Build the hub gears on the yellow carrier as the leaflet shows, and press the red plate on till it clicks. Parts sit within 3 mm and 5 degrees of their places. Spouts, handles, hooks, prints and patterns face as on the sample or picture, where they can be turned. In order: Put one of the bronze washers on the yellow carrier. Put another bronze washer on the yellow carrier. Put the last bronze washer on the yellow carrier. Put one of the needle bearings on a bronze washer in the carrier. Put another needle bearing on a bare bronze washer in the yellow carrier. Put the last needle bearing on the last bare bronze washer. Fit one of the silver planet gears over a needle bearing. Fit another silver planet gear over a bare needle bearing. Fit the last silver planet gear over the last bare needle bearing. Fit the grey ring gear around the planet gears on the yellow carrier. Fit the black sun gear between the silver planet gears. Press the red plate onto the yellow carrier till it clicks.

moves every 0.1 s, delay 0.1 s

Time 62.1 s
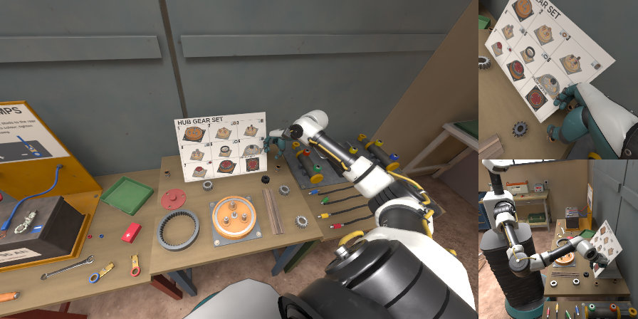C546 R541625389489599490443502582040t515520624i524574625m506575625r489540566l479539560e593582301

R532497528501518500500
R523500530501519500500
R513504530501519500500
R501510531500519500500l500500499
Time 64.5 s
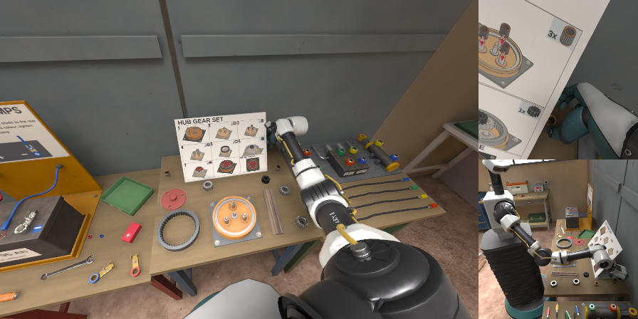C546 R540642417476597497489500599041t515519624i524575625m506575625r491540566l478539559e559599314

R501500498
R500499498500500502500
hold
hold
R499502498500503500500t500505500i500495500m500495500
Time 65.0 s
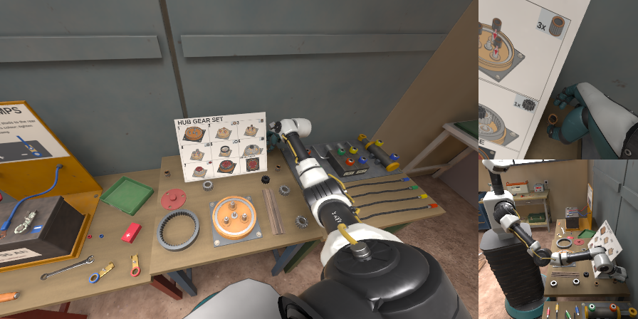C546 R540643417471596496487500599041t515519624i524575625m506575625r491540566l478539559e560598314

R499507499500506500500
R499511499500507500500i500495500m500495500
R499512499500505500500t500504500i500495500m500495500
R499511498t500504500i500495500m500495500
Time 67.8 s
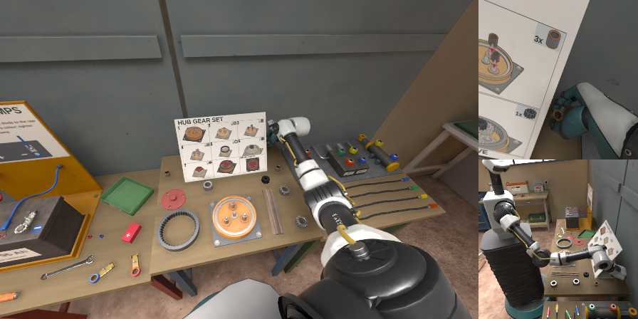C546 R540640417471596498496501600014t516531624i523559625m505562625r490542556l478542551e561599313

R518459491
R520452486497498500500t500516495i499493498m500490496r500501500
R519452479496494500500
R512460472495488499500t501518494i499492497m500489495
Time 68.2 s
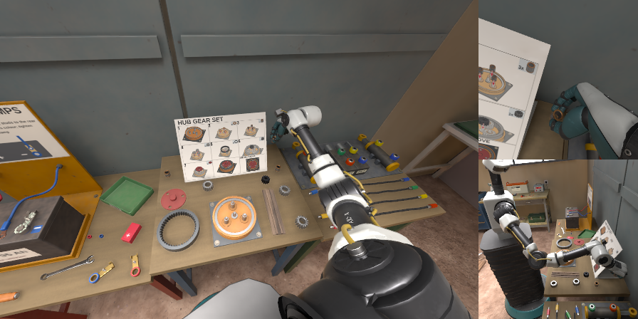C546 R547626414471596496496503600014t516531624i523559625m505562625r490542556l478542551e572593312

R501474468496484498500t501520493i499491496m500488494
R488484467497481497500t501521493
R475488466498480498500i498492497
R464489467499480499500
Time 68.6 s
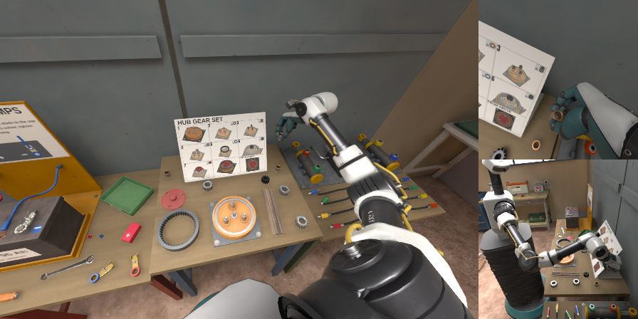C546 R548614402475596486476508597014t515531624i524558624m506562625r490543556l478542551e585584308

R456491468500480499500
R452492469500481500500
R450493469501481500500t501518494i499493498m500489495
R453495467501481500500t502520493i499492498m500488495
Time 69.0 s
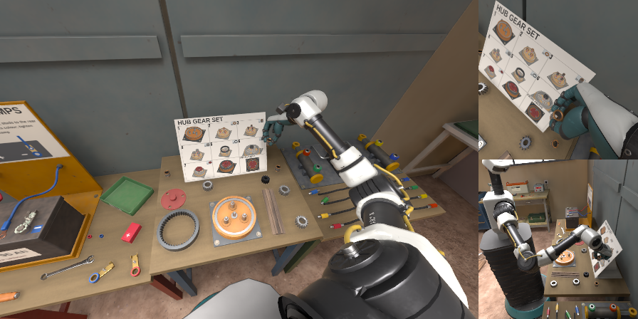C546 R534612391481596480453509588014t515531624i523558624m506562625r490543556l478542551e584586308

R456497463501481501500t501518494i499493498m500489495
R460499459501481501500t501521493i498492497m499488495
R465502455501481501500t502522492
R470505452501481501500m499487494
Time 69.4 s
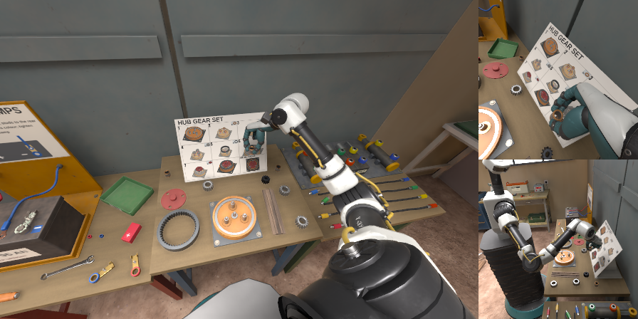C546 R513611374488597477429507570014t515531624i524558625m507562625r490543556l478542551e577594307

R474508449500480502500t501518494i499493498m499489495
R477510447500481502500t502520493i499492497m499488494
R481511448500482502500t502521493i499491497m499487494
R483514447500481502500t501518494i499493497m500489495
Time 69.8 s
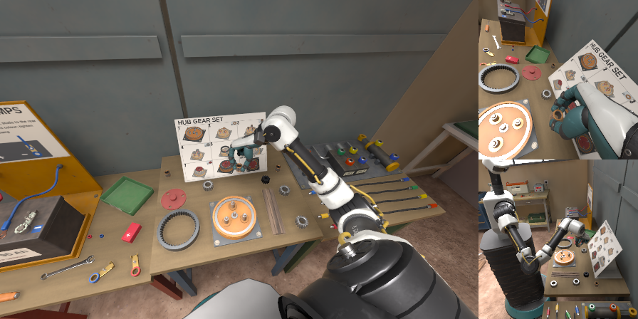C546 R503614354493597476413505548014t515531624i523559625m506562625r490543556l478542551e577600302

R484517447500481502500t501520493i499492497m500488494
R485521450501481501500t501521492i498492497
R487526453501481501500t501518494i498494498m500489495
R490526463500484501500t501520493i498493497m500488494
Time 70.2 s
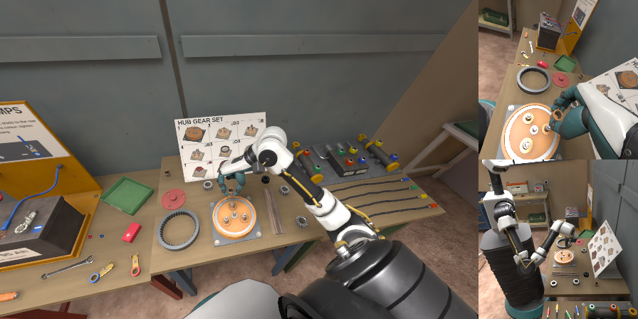C546 R496622333497597475403503523014t515531624i524558625m506562625r490543556l478542551e574609292

R494522474500488501500t501518494i499493498m500489495
R497515485500492501500t501520493i499492497m499488494
R499507493t500514496i499495499m499490496
hold
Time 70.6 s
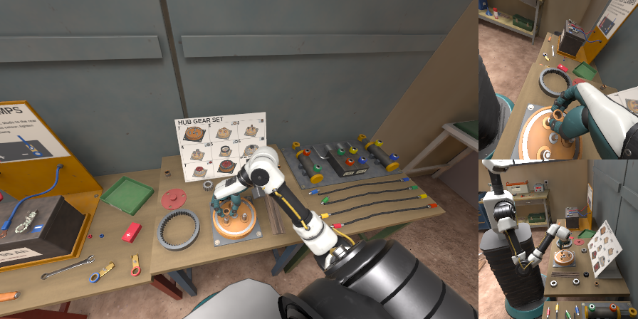C546 R494632322500597476400501505014t515531624i524559625m507562625r490543556l478542551e567619282

hold
hold
hold
R498499500
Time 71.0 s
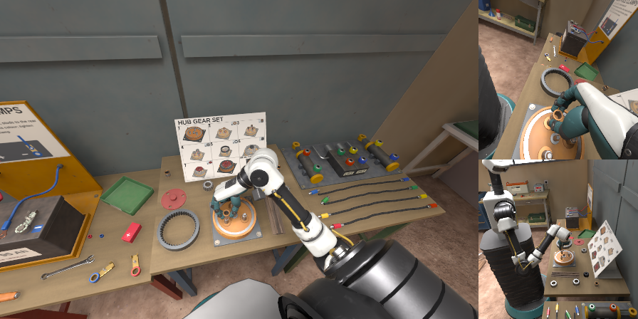C546 R494632321500597475400501504015t515531624i523559625m506562625r490543556l478542551e566619281

hold
hold
hold
R499500500501500495500
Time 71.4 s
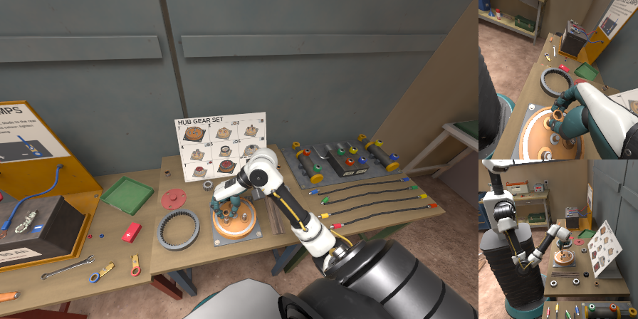C546 R493632322500597475400501504015t515531624i523559625m506562625r490543556l478542551e566619281

R499501500501500490500
R497501499501500488500t501516495i499494498
R498501499500500490500t501519494i499493497m500489495
R500503500500500494500t502521493i499492497m499488495
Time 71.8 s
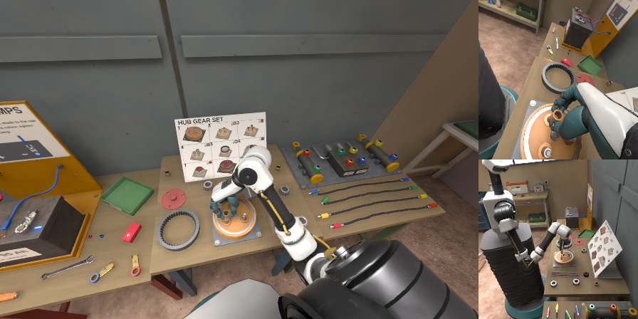C546 R494633322510597476401512504015t515531624i523559625m506562625r490543556l478542551e553624280

R502506500500500497500t501518494i499494498m499489495
R501507499t501515496i499496499m499490496
R499506498
R499506499t501517495i499494498m500489495
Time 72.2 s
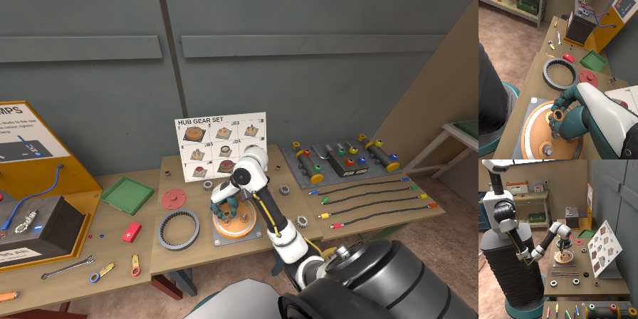C546 R494636322515596476402517504014t515531624i524559625m505562625r490543556l478542551e547625278

R499505499500500499500t501519493i498492497m500488494
R500504499t501522492i498492497m500487494
R500505499m500488495
Ri499494498
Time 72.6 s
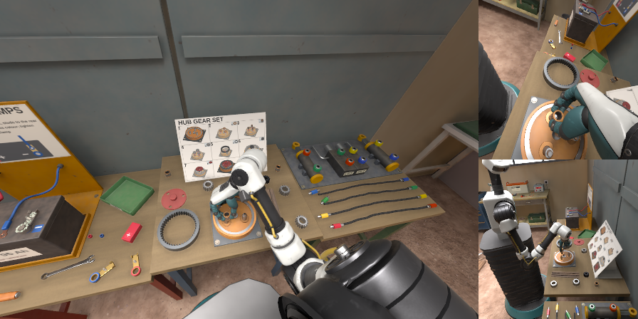C546 R494637322516596476402517504014t516530624i523557624m506561624r490543556l478542551e546626277

R500504499500500499500
hold
hold
R500500498503500504500
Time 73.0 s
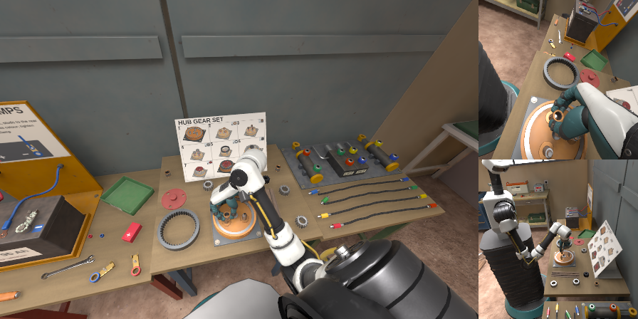C546 R494637322516596477402518504014t516530624i523557624m506561624r490543556l478542551e545626277

R500496497506500508500
R500496496
hold
R499499498500500501500t500515495i499496498m499491496
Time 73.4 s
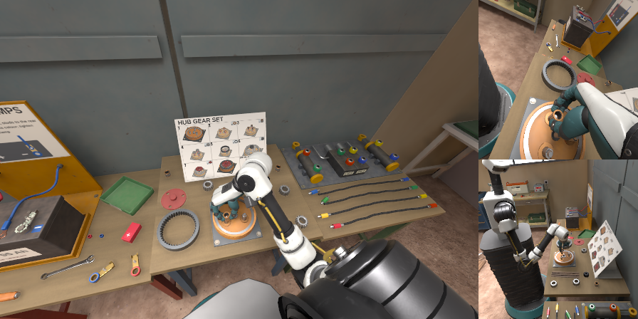C546 R494637322510598482401511505014t516531624i524558625m506561625r490543556l478542551e552625275

hold
R499501500
R498502500i499496499
R499503499
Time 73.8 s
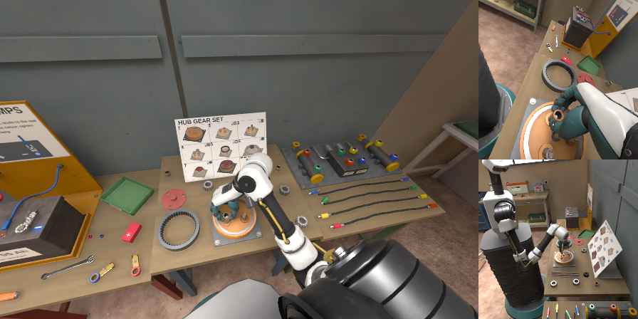C546 R494637321509598481401510505014t516531624i524559624m505562625r490543556l478542551e553625275

R500502499
R500501499
hold
hold
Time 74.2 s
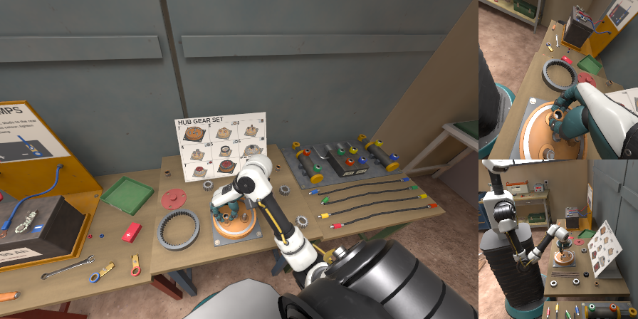C546 R494638321509598481401510505014t516531624i523559625m505562625r490543556l478542551e553626274

hold
R499503499
R499507499t499514496i499494498
R500509499
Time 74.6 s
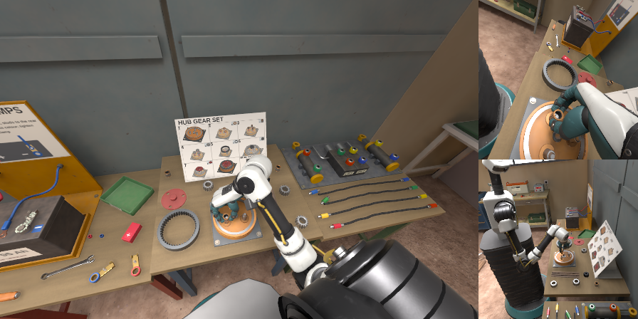C546 R493639321509598482401510505014t516531624i523559625m505562625r490543556l478542551e553626273

R500509499t499517495m500490496
R499507499t500520493i499494498m500489495
R499505499t500522492i499493498m500488495
hold
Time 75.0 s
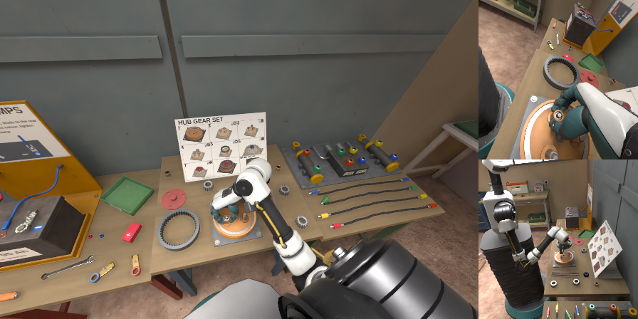C546 R494642321509598482401510505014t515531624i523558625m506561624r490543556l478542551e552626271

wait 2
Rt500511497i499497499m500494498
Rt501500500i500501500m500499500
Rt500498500i500502500m500502500
Rt500496500i500504500m500504500
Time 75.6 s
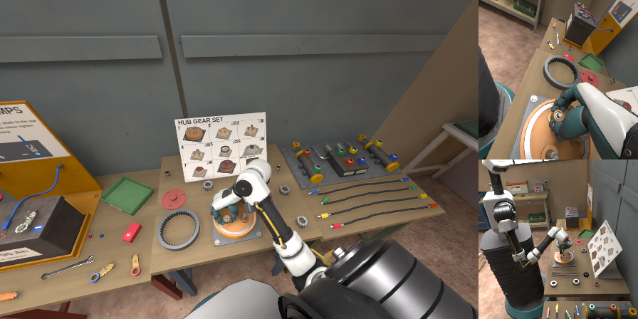C546 R494643321509598482401510505014t515530624i523558625m506562625r490543556l478542551e552626271

Rt500491500i501512500m500511500r500499502l500499501
Rt500488499i500516500m500514500r500497503l501498505
Rt500493500i500512501m500509501r500498506l500498503
Rr500499504l501498506
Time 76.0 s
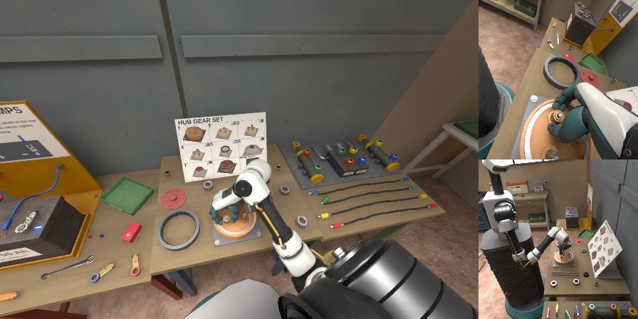C546 R494643321509598481401510505034t515521624i524569625m506572625r490541558l478541552e552626271

Rr500500503
Rr500500502l501499504
R500495500r500500502
R500487500r500500502
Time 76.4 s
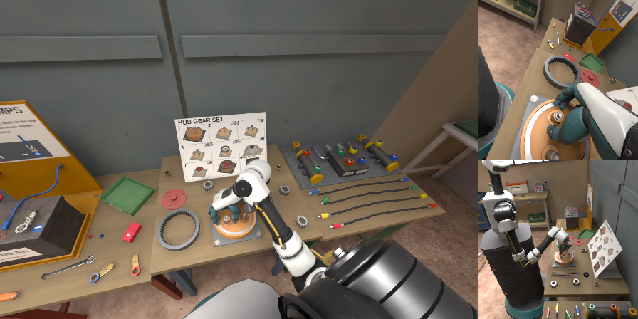C546 R494643321509598481401510505041t515518624i524575626m506575626r490540563l479539558e552626271

R498478504500503500500r500500502l500500501
R496471511500507500500r500500502
R496472521501512500500
R499478530501516501500
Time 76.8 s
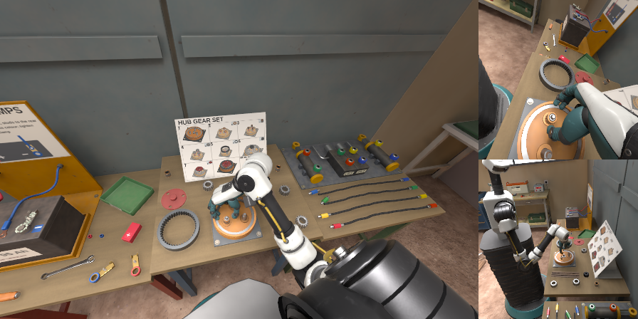C546 R493637323508598481401510508041t515518624i524575626m506575626r490540565l479539559e553625276

R503485536502518501500
R507489539503518501500
R510494539503518501500
R514498537503519501500
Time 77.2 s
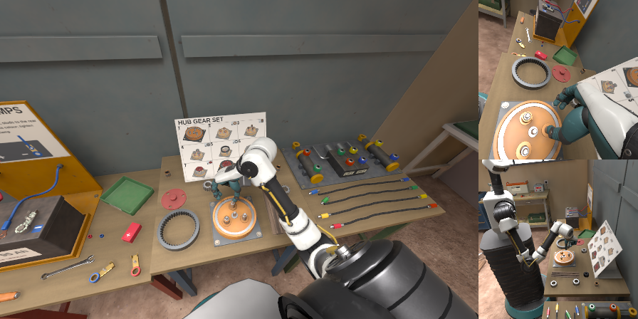C546 R494629338502598482406508533041t515518624i524575626m506575626r490540566l479539560e558620286

R517501535503519500500
R519504530503518499500
R522507526503519499500
R526510521502519499500
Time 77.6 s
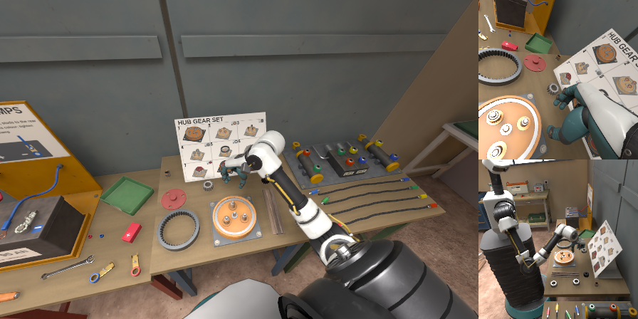C546 R501630353498599486418506557041t515518624i524575626m506575626r490540566l479539560e566615290

R529510519502519498500
R532508520502519498500
R534504523502518498500
R537501525502518498500
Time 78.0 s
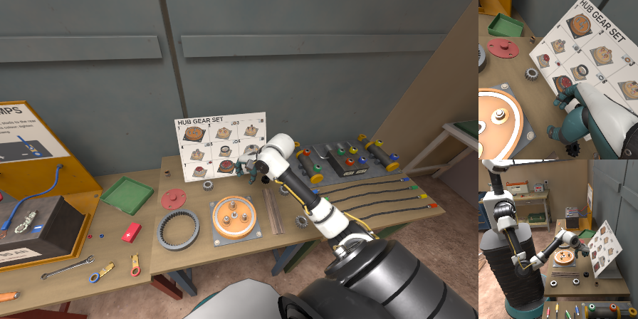C546 R512634362496599489437506577041t515519624i524575626m506575626r490540566l479539560e577609289

R539499528503519498500
R539497528503519498500
R540495530504519498500
R541494531504518498500
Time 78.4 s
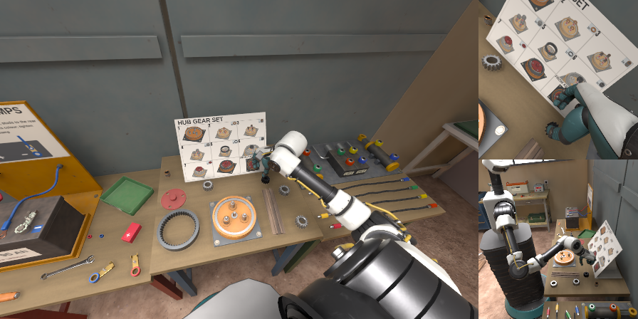C546 R528635374496600493459505591041t515518624i524575626m506575626r490540566l479539560e588599291

R540499530503518498500
R539505529503517497500
R531512523503513497500
R517517512502507498500
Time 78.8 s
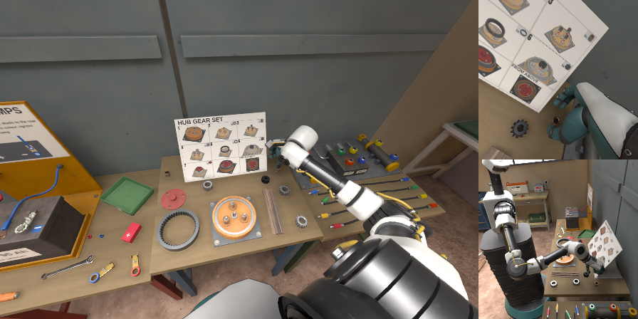C546 R545635387498600498484502599041t515518624i524575626m506575626r490540566l479539560e592593293

R506515504501503498500
R501507500
hold
R499499498
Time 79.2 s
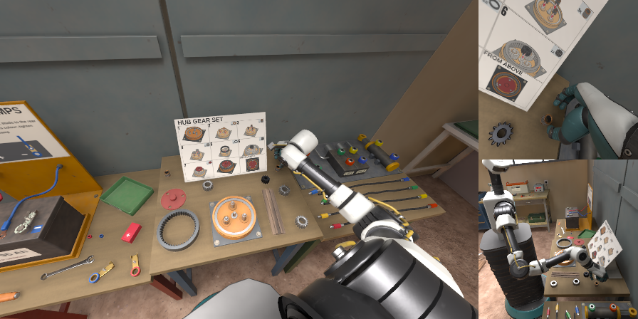C546 R550641390500600500491500600041t515518624i524575626m506575626r490540566l479539560e588598293

hold
Rt500505500i500494500m501494500
R499503499
R499509499t500505500i500494500m500494500
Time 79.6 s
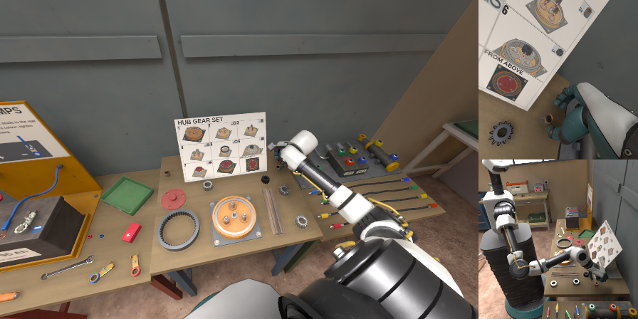C546 R550641390500600500490500600040t515519624i524574626m506574626r490540566l479539560e588598293

R499513499t500504500i500494500m500494500
R499515499t500504500i500494500m500494500
R499514499t500504500i500493500m500494500
R500512499t500504500i500493500m500494500
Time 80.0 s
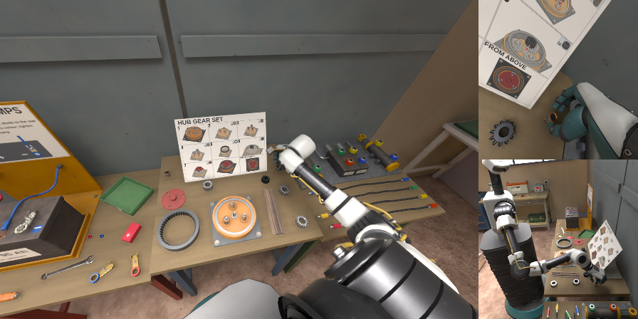C546 R550646390500600500490500600025t515525624i524565626m506566626r490540566l479539560e585602291

R500507499t500505500i500493500m500497500
R500504498t500505500i500493500m500500499
R500501499t500501499i500498499m500498499
Rt501509498i499495498m500494498r500500499l500500499
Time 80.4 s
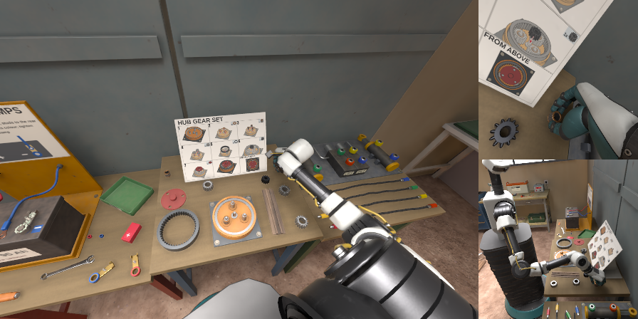C546 R550650390500600500490500600017t515528625i524558626m506562626r490540566l479539560e583604291

Rt502518494i498492496m499489496r500500497l501500497
Rt503524492i497489496m499488496
Rr500500497
Rm500489495r500500497l501500497
